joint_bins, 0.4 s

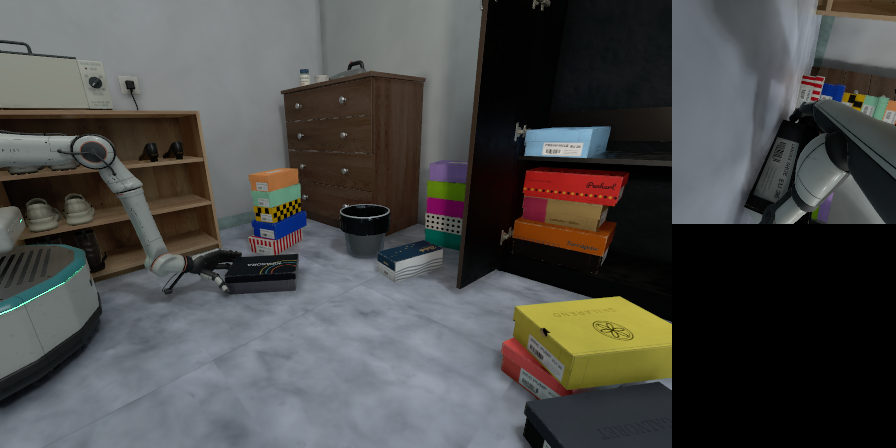R joints 6 86 85 151 68 92, 763 -72 27, 69 -53 -50, 60 80 -1, 136, tips 22 -39 162, 30 168 164, 5 169 165, -18 170 159, -40 164 134. Torso joints 6. Base. Camera 378 -1224 614, 60 74 -31, 77 -64 -4

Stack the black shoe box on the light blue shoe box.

129 129 125 127 126 130 255 129 129 129 128 127 129 128 128 128 128 131 126 128 128 128 128 128 128 128
